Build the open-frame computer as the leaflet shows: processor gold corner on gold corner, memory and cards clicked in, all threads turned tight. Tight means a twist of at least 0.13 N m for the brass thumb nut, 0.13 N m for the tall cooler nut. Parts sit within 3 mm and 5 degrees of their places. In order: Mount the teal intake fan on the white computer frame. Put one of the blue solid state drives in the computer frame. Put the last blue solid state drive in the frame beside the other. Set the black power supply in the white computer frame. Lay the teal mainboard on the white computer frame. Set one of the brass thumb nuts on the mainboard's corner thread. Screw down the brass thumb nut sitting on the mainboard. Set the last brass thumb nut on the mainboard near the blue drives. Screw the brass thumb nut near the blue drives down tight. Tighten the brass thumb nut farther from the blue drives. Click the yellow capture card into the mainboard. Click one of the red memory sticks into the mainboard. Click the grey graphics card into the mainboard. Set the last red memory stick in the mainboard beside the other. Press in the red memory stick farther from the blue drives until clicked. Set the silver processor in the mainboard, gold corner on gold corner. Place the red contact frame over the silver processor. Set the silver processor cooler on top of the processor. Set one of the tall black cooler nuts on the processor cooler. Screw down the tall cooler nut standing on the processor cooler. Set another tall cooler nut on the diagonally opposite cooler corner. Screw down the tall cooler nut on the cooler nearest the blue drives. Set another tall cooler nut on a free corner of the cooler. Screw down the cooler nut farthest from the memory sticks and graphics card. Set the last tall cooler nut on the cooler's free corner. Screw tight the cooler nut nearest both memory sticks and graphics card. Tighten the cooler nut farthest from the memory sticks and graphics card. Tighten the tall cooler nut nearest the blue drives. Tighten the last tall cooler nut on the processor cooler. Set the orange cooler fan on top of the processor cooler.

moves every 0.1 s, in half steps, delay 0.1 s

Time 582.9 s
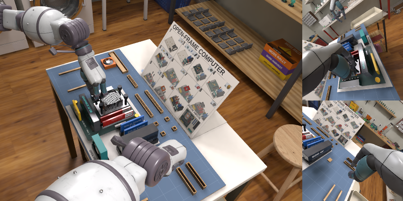C548 R524686346500600500573500569008t521538653i523579655m508555593e435598245 L458706437501600501429500570007t522455653i533428654m509429655e346674513

L500498500501530502500
L500498500501538502500
L500498500500540500500
L500498500500538500500
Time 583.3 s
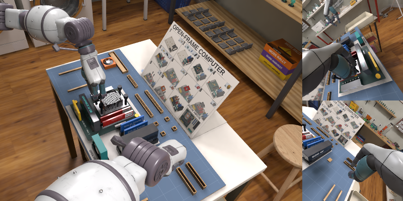C548 R525686346500600500573500569008t521538653i523579655m508555593e435598245 L458706437501600501446500584006t523455653i533427654m509429654e350672512

L500498500501536502500
L500498500501536502500
L500498500500536500500t499482494
L500500500500492500500t499480493i499510496
